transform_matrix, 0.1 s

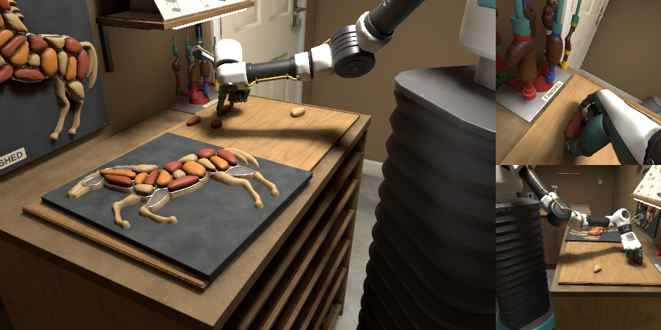R 355 -671 28, 22 -16 -96, -59 -81 0, 45, tips 15 6 125, 15 88 126, 6 43 72, -10 40 64, -21 39 58. Base. Camera 526 513 471, -17 -86 -47, -98 20 -1
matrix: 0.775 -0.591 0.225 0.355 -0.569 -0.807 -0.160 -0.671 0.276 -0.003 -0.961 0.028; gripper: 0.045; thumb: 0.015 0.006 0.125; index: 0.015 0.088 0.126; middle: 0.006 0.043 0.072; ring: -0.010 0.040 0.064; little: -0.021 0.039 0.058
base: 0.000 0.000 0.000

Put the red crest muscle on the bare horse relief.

matrix: 0.775 -0.591 0.225 0.356 -0.568 -0.807 -0.161 -0.671 0.276 -0.003 -0.961 0.040; gripper: 0.030; thumb: 0.016 0.012 0.125; index: 0.016 0.081 0.126; middle: 0.006 0.043 0.069; ring: -0.010 0.040 0.061; little: -0.020 0.040 0.055
